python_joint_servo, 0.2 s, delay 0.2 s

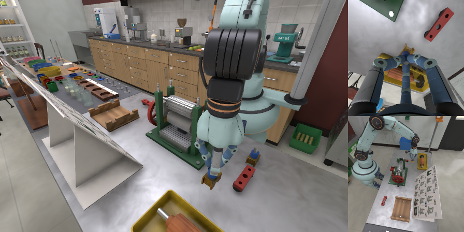R joints -17 25 89 -4 56 -71, 491 156 120, -1 0 -100, -1 100 0, 6, tips 0 -11 146, 10 6 147, -10 6 146. Torso joints 208. Base. Camera 751 278 424, -61 -59 -52, -69 72 -1
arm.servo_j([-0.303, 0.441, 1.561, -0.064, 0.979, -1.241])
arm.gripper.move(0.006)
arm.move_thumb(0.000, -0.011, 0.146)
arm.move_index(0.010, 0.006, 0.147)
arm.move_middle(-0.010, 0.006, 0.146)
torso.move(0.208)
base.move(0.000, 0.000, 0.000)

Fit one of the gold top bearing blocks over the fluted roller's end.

arm.servo_j([-0.312, 0.342, 1.417, -0.057, 1.227, -1.248])
arm.gripper.move(0.000)
arm.move_thumb(0.000, 0.001, 0.140)
arm.move_index(-0.007, -0.004, 0.136)
arm.move_middle(0.005, -0.002, 0.137)
